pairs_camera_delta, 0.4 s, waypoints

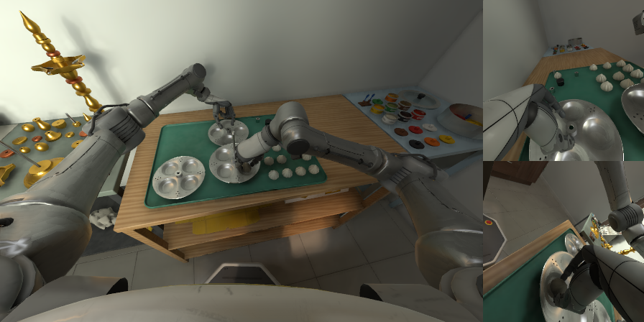R 19 17 586, -7 42 91, -96 23 -18, 15, tips 15 29 134, 17 72 135, 7 48 70, -11 46 62. L -69 -173 758, 19 86 48, -89 35 -29, 24, tips 14 -23 135, 17 -78 136, 7 -47 80, -11 -43 71. Camera 535, 0 -63 -78

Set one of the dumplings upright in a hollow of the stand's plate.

R: position x=+0 y=+1 z=+1 grip=+3 thumb thumb_x=+0 thumb_y=-2 thumb_z=+0 index index_x=+0 index_y=+1 index_z=+0 middle middle_x=+0 middle_y=+0 middle_z=+0 ring ring_x=+0 ring_y=+0 ring_z=+0 | L: position x=+0 y=+0 z=+0 grip=+1 thumb thumb_x=+0 thumb_y=+0 thumb_z=+0 index index_x=+0 index_y=+0 index_z=+0 middle middle_x=+0 middle_y=+0 middle_z=+0 ring ring_x=+0 ring_y=+0 ring_z=+0
